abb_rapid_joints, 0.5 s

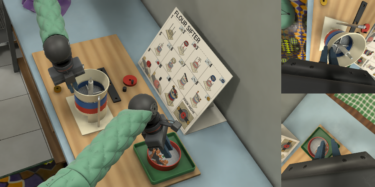R joints 103 24 -103 86 -105 75 76, 958 -34 158, 46 -9 -88, -19 -98 0, 20. L joints 115 53 -108 129 89 -85 9, 628 213 168, 21 9 -97, 89 40 23, 6. Torso joints 563. Base. Camera 779 -906 1369, 5 68 -73, 100 0 7
T_ROB_R: MoveAbsJ [103.3,23.8,-103.4,85.7,-105.2,74.7,76.2], vmax, fine, tool0;
T_ROB_R: g_MoveTo 20.3;
T_ROB_L: MoveAbsJ [115.1,53.3,-107.7,129.5,89.4,-84.6,8.7], vmax, fine, tool0;
T_ROB_L: g_MoveTo 6.4;
Set_torso [562.5];
Set_base [0.0,0.0,0.0];

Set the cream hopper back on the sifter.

T_ROB_L: MoveAbsJ [114.3,53.3,-108.1,129.7,88.3,-84.1,9.1], vmax, fine, tool0;
T_ROB_L: g_MoveTo 0.0;
